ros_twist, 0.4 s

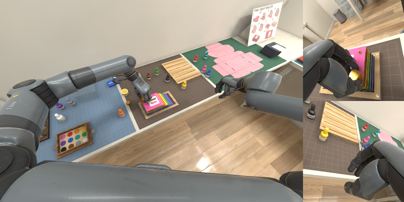R 521 -335 154, 0 1 -100, 100 7 0, 21, tips 17 28 123, 25 66 125, 6 66 124, -13 40 67. L 511 83 82, -1 -3 -100, 50 87 -3, 19, tips 17 -30 123, 25 -67 124, 6 -65 124, -13 -42 57. Base. Head 4 56. Camera 121 5 639, 56 4 -83, 7 -100 0

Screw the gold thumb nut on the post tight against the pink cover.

right_twist: {linear: {x: 0.000, y: 0.000, z: 0.000}, angular: {x: 0.00, y: 0.00, z: 0.00}}
right_gripper: {position: 0.021}
right_thumb: {thumb_x: 0.000, thumb_y: 0.000, thumb_z: 0.000}
right_index: {index_x: 0.000, index_y: 0.000, index_z: 0.000}
right_middle: {middle_x: 0.000, middle_y: 0.000, middle_z: 0.000}
right_ring: {ring_x: 0.000, ring_y: 0.000, ring_z: 0.000}
left_twist: {linear: {x: 0.001, y: -0.002, z: -0.001}, angular: {x: 0.00, y: 0.01, z: -1.82}}
left_gripper: {position: 0.004}
left_thumb: {thumb_x: 0.000, thumb_y: 0.000, thumb_z: 0.000}
left_index: {index_x: 0.000, index_y: 0.000, index_z: 0.000}
left_middle: {middle_x: 0.000, middle_y: 0.000, middle_z: 0.000}
left_ring: {ring_x: 0.000, ring_y: 0.000, ring_z: 0.000}
cmd_vel: {linear: {x: 0.000, y: 0.000}, angular: {z: 0.000}}
head: {pan: 0.00, tilt: 0.00}
